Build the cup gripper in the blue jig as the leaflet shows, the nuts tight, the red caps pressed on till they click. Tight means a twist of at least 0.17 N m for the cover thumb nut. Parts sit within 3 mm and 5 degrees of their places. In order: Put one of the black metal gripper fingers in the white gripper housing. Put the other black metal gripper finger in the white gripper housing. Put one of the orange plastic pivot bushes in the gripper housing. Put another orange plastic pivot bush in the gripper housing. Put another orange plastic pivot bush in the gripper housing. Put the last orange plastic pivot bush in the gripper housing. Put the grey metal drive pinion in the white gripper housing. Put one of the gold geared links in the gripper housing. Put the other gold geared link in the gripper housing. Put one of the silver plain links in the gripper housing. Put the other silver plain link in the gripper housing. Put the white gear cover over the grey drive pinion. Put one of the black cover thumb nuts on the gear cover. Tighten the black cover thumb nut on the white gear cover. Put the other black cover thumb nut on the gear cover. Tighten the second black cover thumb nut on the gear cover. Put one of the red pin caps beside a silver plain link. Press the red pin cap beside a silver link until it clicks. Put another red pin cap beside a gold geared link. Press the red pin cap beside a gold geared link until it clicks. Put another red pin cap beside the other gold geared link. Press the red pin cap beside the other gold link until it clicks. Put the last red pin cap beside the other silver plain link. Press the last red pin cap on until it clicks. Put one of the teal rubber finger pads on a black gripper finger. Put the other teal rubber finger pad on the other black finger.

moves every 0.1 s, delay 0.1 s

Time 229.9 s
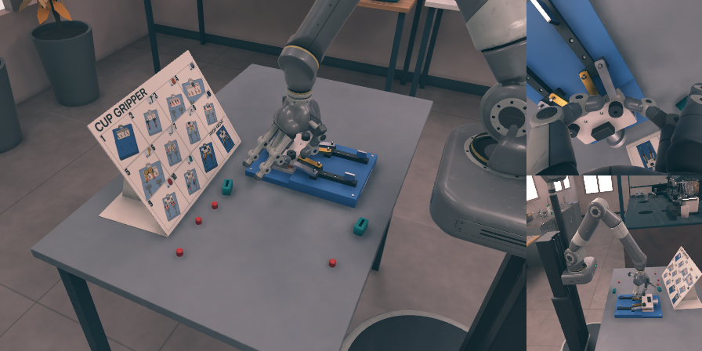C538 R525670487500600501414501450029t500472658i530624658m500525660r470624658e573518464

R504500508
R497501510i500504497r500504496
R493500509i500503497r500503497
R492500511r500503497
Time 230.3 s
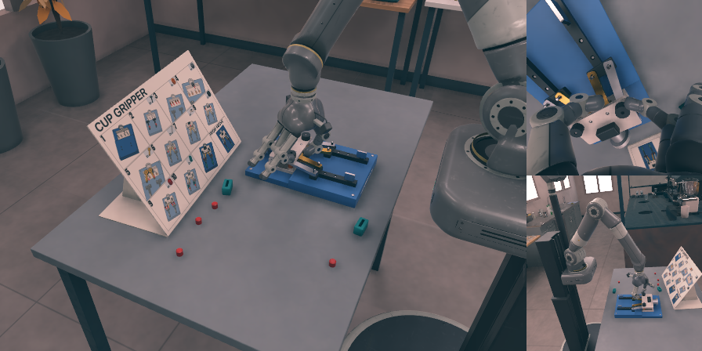C538 R525670489500600500414500449031t500472658i530624658m500527660r470622659e573518465

R494501511
R497501509m500495499r500504496
R499500510m500494499
R500500511m500493498
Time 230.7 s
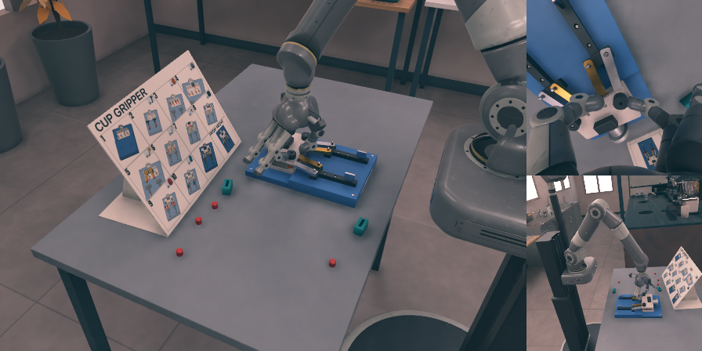C538 R522670493500600501414500449034t500472658i530625656m500530662r470622659e572520467

R499500512m500492497
R495500511m500491497
R483500501m500491497
R474500489
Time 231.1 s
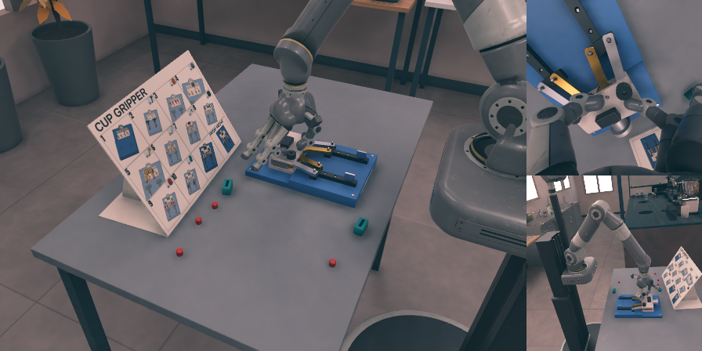C538 R520670497500600501413501450028t500472658i530625656m500524659r470622659e572521469

R484501484m500502501
R499500487
R508499491m500504502
R510500489
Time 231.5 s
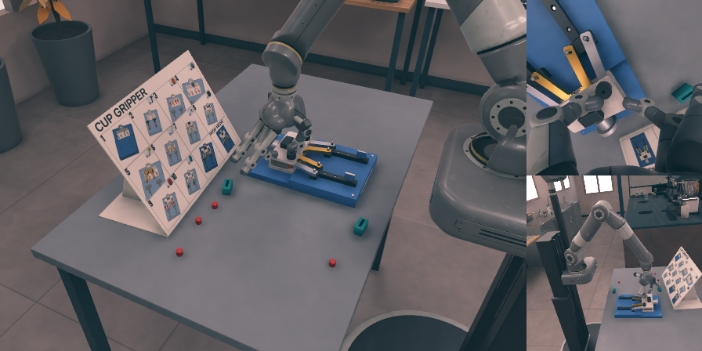C538 R515670493500600501414501449029t500471659i530625656m500524660r470622659e568522467

R508500487m500501500
R504501488m500501500
R501501489t500505498
R499500488t500506498
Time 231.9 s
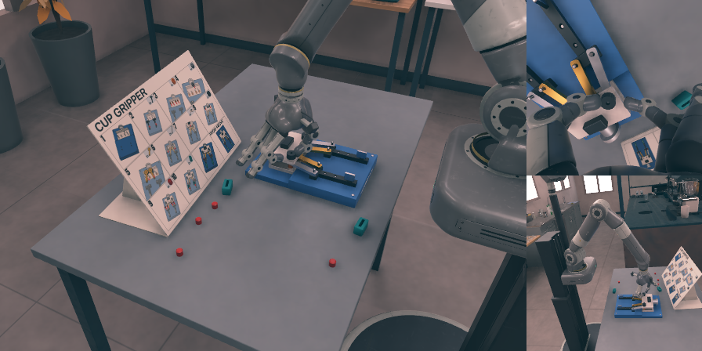C538 R518671488500600500414500450034t500468659i530625656m500525660r470622659e570520465

R500499486t500507498
R504500488t500508497
R515500500t500508497
R524499513t500506498
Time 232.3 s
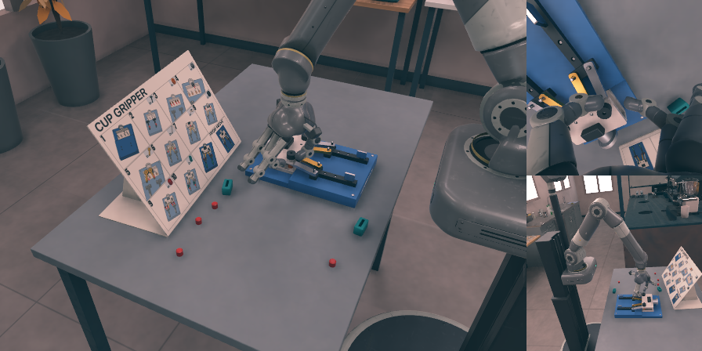C538 R520671484500600501414500450029t500473657i530625656m500526660r470622659e570519463

R517499516t500499500
R502500513t500497501
R493501509
R491500510t500498501
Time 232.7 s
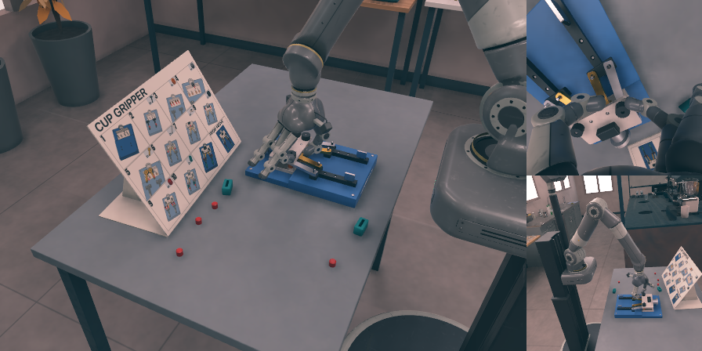C538 R524670489500600500414500449031t500474657i530625656m500528661r470622659e573519466

R495501511m500497499
R497501510m500495499
R499500510500501500500
R500501510m500493498
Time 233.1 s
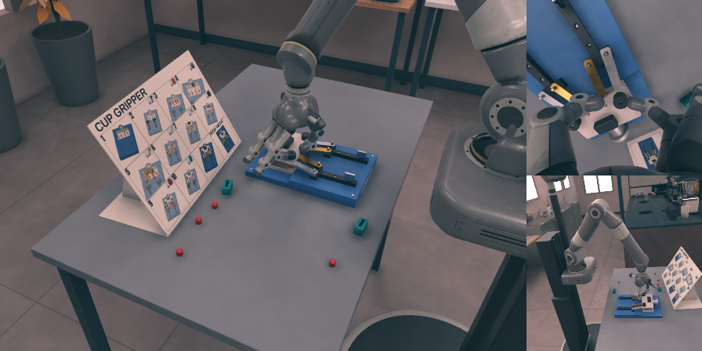C538 R522670493500600501414500450034t500472658i530625656m500530661r470622659e572520467

R499501511m500491498
R497500512m500491497
R498500508m500491497
hold
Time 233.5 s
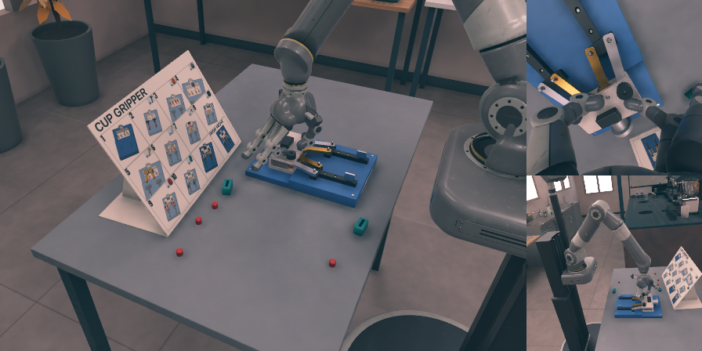C538 R521671498500600500413500450026t500472658i530625656m500523659r470622659e572521469

Rm500501500
Rm500504501
R497500499
R485500493m500503501
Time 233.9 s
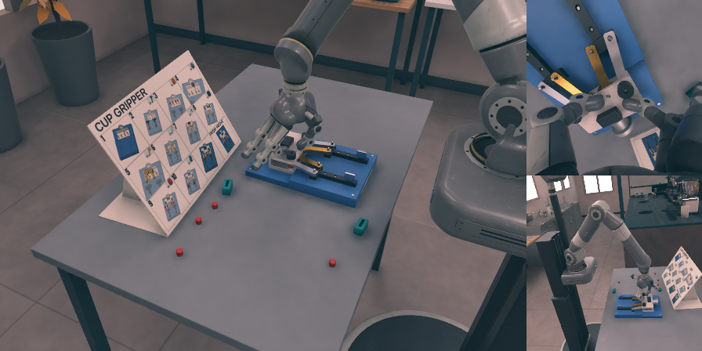C538 R521671497500600500413500450027t500473658i530625656m500523659r470622659e572521469

R475500487
R484500485
R500500487
R508499490
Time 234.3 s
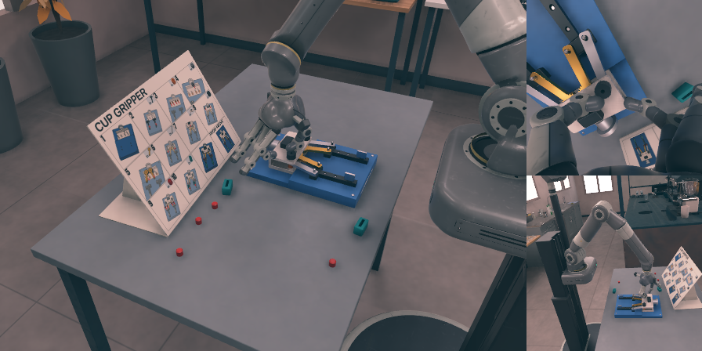C538 R514670493500600501413501450030t500471659i530625656m500525660r470622659e568522467

R510500489
R507501487
R504501488t500504498
R501500489t500505498
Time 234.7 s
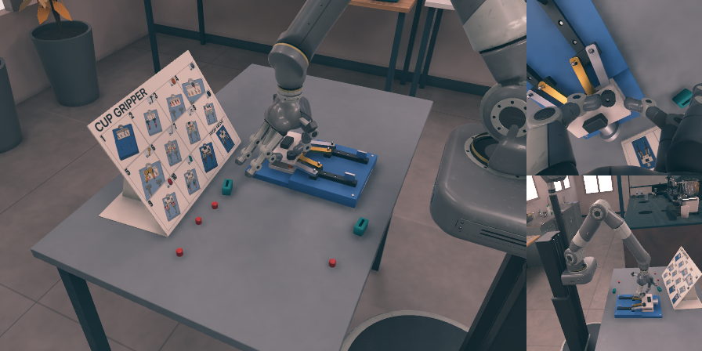C538 R518671489500600500413500450034t500468659i530625656m500525660r470622659e570521466

R500500488t500507497
R500500486
R504500488t500509497
R515499499t500509497
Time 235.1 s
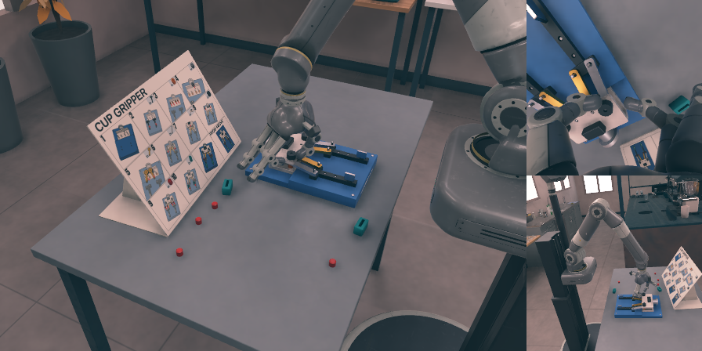C538 R519671485500600500413500450032t500470658i530625656m500525660r470622659e570520464

R524499513t500506498
R516500517t500499500
R501500514t500497501
R493500509
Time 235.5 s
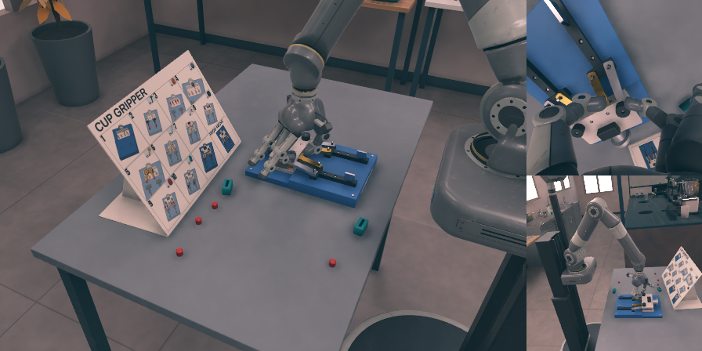C538 R526670489500600500413500450027t500475656i530625656m500526660r470622659e574518465

R492500510t500497501
R495501510
R497500510m500495499
R499500510m500493499
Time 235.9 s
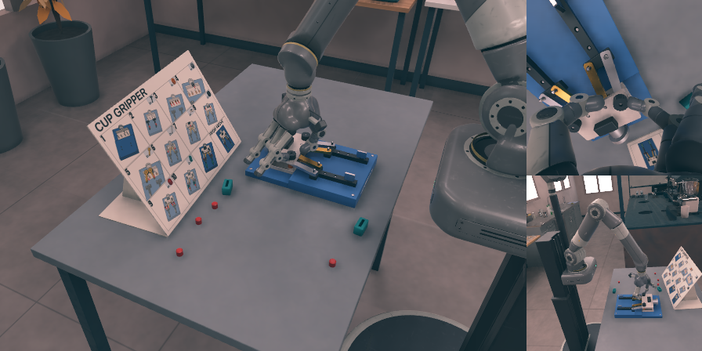C538 R522670492500600500414500450034t500472657i530625656m500530661r470622659e572520467

R500500510m500492498
R499500511
R495501511m500490497
R483500501m500491497
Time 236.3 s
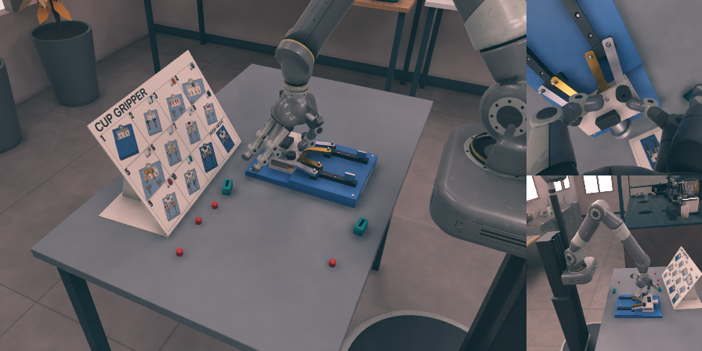C538 R521670496500600500413500450032t500472658i530625656m500527661r470622659e572521468

R474500489m500495498
R484500484m500502500
R499500487m500504501
R508499491t500501500m500504501
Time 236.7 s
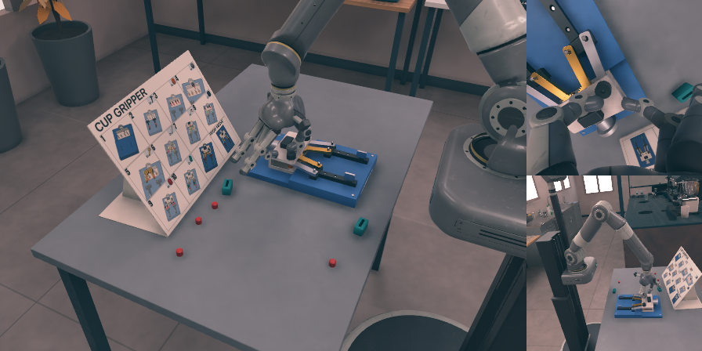C538 R514670493500600501413501450028t500471658i530625656m500523659r470622659e568522467

R510500489
R508501487t500503499
R504501488
R501500489t500506498
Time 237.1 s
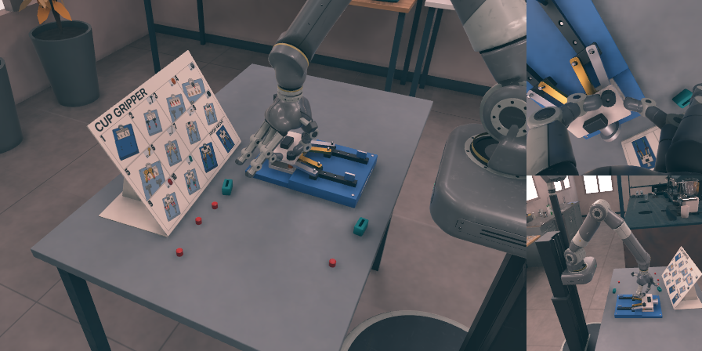C538 R518670490500600500413500450033t500468659i530625656m500525660r470622659e570521466

R499500488
R500500486t500507498
R504500488t500508497
R515500499t500509497
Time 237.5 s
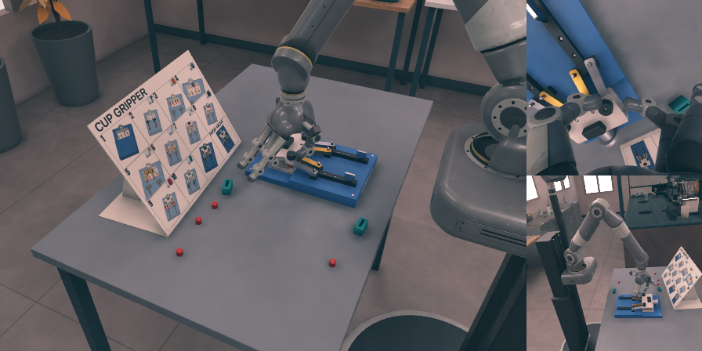C538 R520671484500600500413500450029t500472658i530625656m500525660r470622659e570519463

R524500512t500505498
R516499517t500499500
R501500514t500497501
R493501509
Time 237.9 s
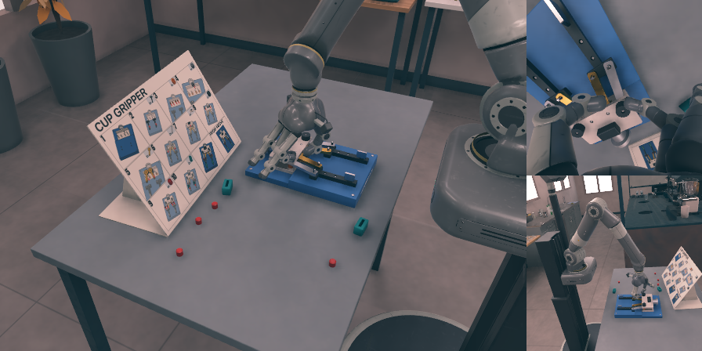C538 R526670489500600500414500450028t500474657i530625656m500526660r470622659e574518466

R492500510t500498501
R495500511
R497500510
R498500510m500494499
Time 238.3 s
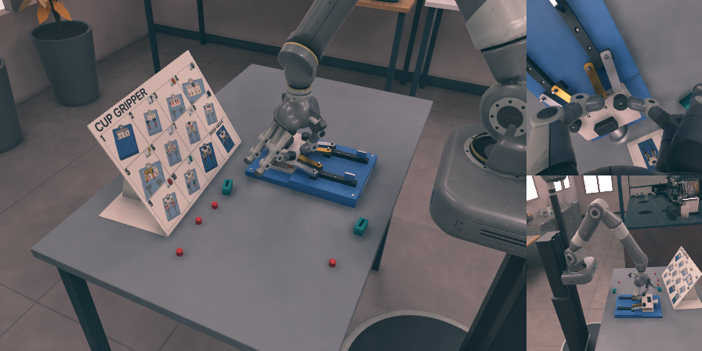C538 R523670492500600500414500450034t500473658i530625656m500531661r470622659e573519467

R500501510m500492498
R499501511
R497500512m500491498
R498500508m500491497
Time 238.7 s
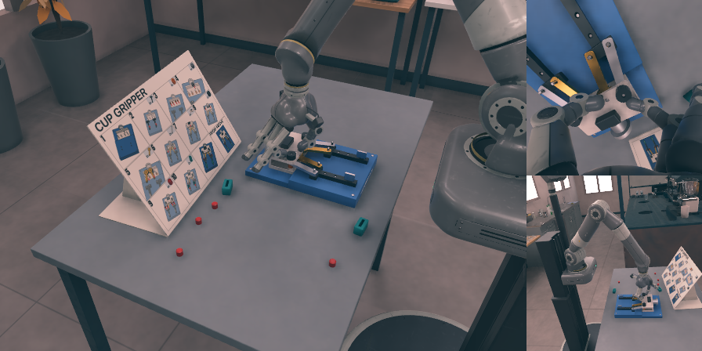C538 R521671496500600500413500450032t500472658i530625656m500528661r470622659e572521469

R499500503
Rm500501500
Rm500504501
R498500499
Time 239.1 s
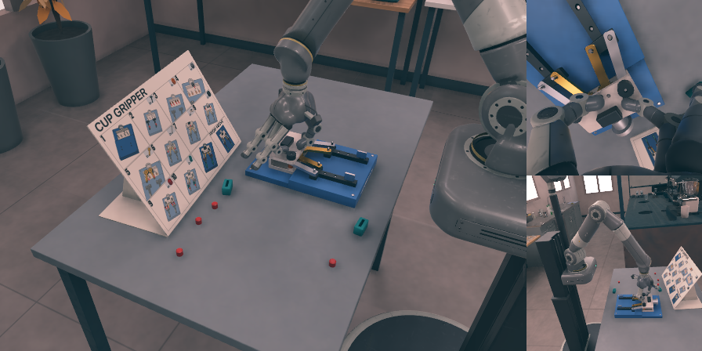C538 R521671498500600500413500450026t500472658i530625656m500522659r470622659e572521470

R486500493m500503501
R475500486
R484500484
R499500487
